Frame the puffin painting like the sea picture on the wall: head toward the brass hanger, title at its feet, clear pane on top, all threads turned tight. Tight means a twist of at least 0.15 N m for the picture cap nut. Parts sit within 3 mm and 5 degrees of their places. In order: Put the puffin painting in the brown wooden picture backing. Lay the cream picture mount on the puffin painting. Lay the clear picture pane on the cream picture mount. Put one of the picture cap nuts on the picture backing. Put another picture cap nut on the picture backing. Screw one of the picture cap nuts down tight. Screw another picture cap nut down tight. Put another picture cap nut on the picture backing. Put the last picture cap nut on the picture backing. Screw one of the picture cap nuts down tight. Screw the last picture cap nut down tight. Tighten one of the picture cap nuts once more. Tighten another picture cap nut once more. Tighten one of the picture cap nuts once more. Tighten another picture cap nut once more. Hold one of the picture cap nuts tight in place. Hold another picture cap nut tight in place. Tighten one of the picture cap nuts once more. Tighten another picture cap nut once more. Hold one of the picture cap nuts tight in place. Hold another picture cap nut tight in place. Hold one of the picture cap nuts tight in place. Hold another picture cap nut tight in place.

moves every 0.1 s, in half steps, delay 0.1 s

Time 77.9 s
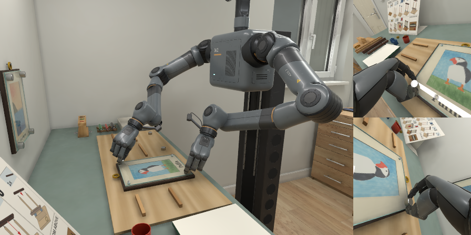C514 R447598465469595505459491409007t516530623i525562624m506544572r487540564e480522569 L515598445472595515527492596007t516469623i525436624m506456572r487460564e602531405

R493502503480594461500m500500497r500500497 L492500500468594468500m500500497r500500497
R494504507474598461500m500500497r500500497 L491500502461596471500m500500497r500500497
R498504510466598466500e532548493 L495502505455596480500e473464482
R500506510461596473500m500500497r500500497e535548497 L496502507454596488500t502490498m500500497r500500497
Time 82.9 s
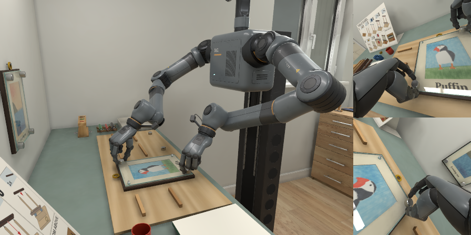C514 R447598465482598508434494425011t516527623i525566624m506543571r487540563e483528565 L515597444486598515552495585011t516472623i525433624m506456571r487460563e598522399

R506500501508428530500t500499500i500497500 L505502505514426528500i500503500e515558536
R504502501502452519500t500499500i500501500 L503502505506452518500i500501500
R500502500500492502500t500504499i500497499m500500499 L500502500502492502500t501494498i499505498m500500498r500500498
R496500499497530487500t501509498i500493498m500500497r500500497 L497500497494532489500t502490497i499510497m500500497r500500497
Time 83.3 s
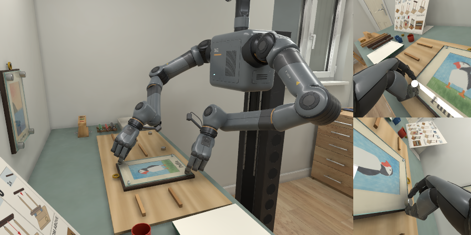C514 R448598465461592501475490404010t517527623i525565625m506543575r487540566e480522570 L516598445464592513511490599008t516470624i525434625m506456575r487460567e602533407

R497500497493564474500t501509498e511522476 L493500496485564476500m500500497e483450466
R494500499490586463500t501506499i500495499m500500497r500500497 L491500496478584471500t501490497m500500497r500500497e474440461
R493502503480594459500t502506499m500500497r500500497 L492500498470594469500m500500497r500500497e472446469
R494504507472596461500t502508498i499494498m500500497r500500497 L491500502461596471500m500500497e471456475
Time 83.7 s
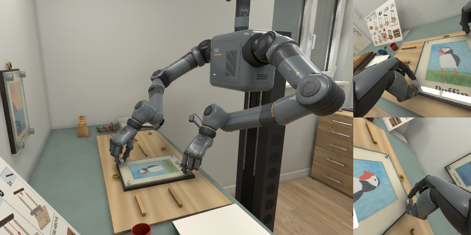C514 R447598465485599508430495429008t516529623i525563624m506544571r487540563e482526566 L515598445488599512557497582006t516469623i525436624m506456571r487460563e599524401

R496504509464596468500t503509498i500493498m500500497r500500497 L495502505455596480500m500500497r500500497e473464482
R500506508461598473500t502510498i499492498m500500497r500500497 L496502507454598488500m500500497
R502506509459596483500i499491497m500500497e544552493 L501500506456596496500
R505506507461592491500t503510497i499490497m500500497r500501498e547546490 L503502507460592504500m500500497r500499498
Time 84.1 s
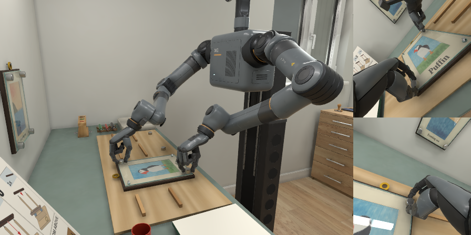C514 R448599466506599485401504486006t516530623i525563624m506544568r487540560e490537564 L514598445500599485595505531006t515469623i525436624m506456567r487460560e593516397

R505506505470574498500m500500497r500501498 L503502505470574508500
R503506503482550500500t503508498i499493498m500500499r500501499 L503502503482550506500t502492498i500507498
R500502500498508502500t501502500i500497500m500500501r500499500 L502502500498508500500t501497499i500502499m500500501r500501501
R496500499512468501500t500499500i500501500r500499501 L498500500513468495500t500501500i500499500m500500502
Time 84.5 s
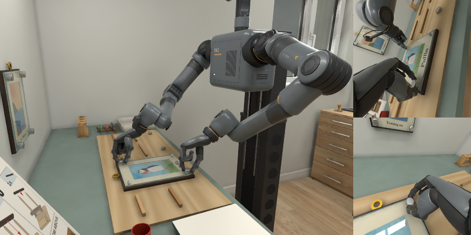C514 R448599466494592462409511539006t515531623i525563624m506544565r487541557e499545561 L514597445481592466596511475006t516469623i525435624m506456565r487459558e595509395

R495498497526436502500t499499500i500501500e460464516 L497498497526436491500t500502500e484526507
R495496493537414508500t499498500i500502500r500500501 L497498495536416494500t500502500i500499500
R496494491542406515500t499498500i500502500 L499498494543406499500t500502500i500498500
R500494490542404523500t500497500i500502500e456446503 L504498493546404506500t500502500e508530512
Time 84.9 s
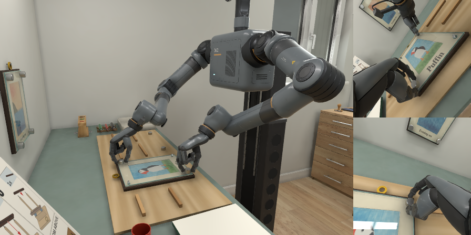C514 R448599466505599484401504490010t515528623i525566625m506544566r487541558e492539564 L514598445499599484596505527010t515471623i525434624m506456567r487460559e594514396

R504494493538402531500i500501500e460448506 L506500493546404516500t500502500i500499500r500500501e517530514
R505498495531404535500t502502500i500498500m500500509r500500508e468454514 L507500497542404525500t501499501i500501501m500500508r500500508e526538520
R507500497522404540500t502505500i500496500 L508502500532404530500t502497501i500503501
R506500499514408540500i500496500 L507502504526410532500i499504500
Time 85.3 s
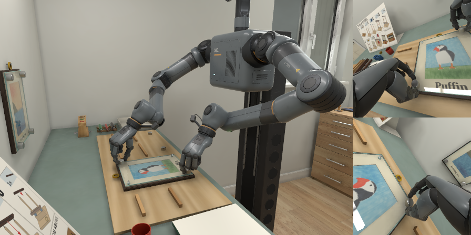C514 R447598465482598508434494425011t516527623i525566625m506543571r487540563e483528565 L515597444486598514552495585011t516472623i525433625m506456571r487460564e598521399

R506500501508426530500t501500500i500499500r500500502 L507502504516426528500t501499500e517554534
R502500500502452519500t501503499i500496499 L503502503506452518500t501496499i500505499r500500499e505538526
R500502498500492502500t501507498i500492497m500500497r500500497 L500502500500492502500t500492497i499509497m500500497r500500497
R496500499497532487500t500505499i500495498 L497500497494530489500t501490497i499509497
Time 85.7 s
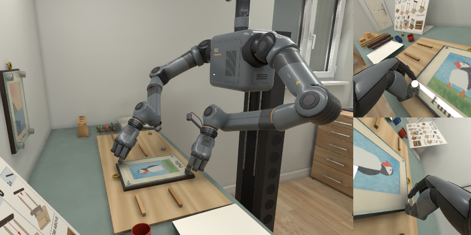C514 R447598465461592501476490403008t517528623i525564625m506544575r487540567e480522570 L516598445464592513510490599008t517470624i525435625m506456574r487460566e602532406

R494500499494564472500i500496499m500500497r500500497e509520475 L493498496487564477500t501495499i500505499m500500497r500500497
R494500501488586463500m500500497r500500497 L492498498478586471500t501496499i500503499m500500497r500500497
R495502503480594461500m500500497r500500497e522538474 L492500500468594468500m500500497r500500497e468446468
R497504505474596461500t502506499i500496499m500500497r500500497 L491502502461596473500m500500497r500500497e464454476
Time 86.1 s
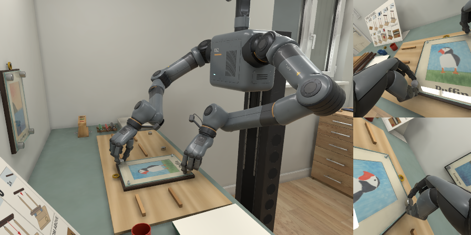C514 R447598465485599507430495429008t515529623i525563624m506544570r487541562e483527566 L515598444488599512557497582007t517470623i525436625m506456570r487460562e599524401

R498504508465596466500t503507499i500494499m500500497r500500497 L495502505457596480500m500500497r500499498e475462482
R500506510461598473500t503508498i500493498m500500497 L498500508454596488500i500504499
R502506511459596483500t502508498i499491497m500500497r500501498 L500502508454596496500t501494499i500505499m500500498r500499499
R504506509461592491500t501509498i499490497m500500497r500501498e547550492 L502502509460592504500t501493498i500507498m500500498r500499498e505464489
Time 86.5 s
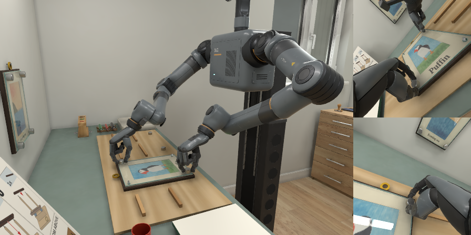C514 R448599466506598481400505495007t516530623i525563625m506544567r487541559e490537564 L514598445498598480597506522008t517470623i525436624m506456567r487459560e593516397

R505506507470574498500t502510498i499490497m500501498e538536486 L505502507472574506500t501491498i499508498m500499498e508464490
R505506505480552500500r500501499 L505504505482552506500t501491498i499509498m500499498r500499498
R503504505489528502500m500501499 L503504503491528502500t501490498i499510497
R502504502498510502500r500501499
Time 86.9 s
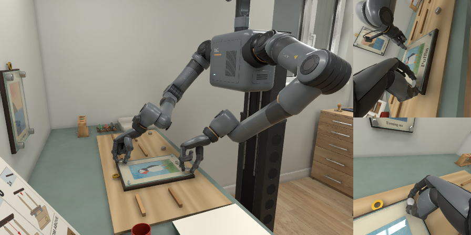C514 R448599466494592461409511539007t516530623i525563625m506545564r487542557e499545561 L514597445480592466596511474007t517469623i525436625m506455565r487458558e595509395

Li499511497
Lt502490497r500500499
L500500500500500500500
hold
hold
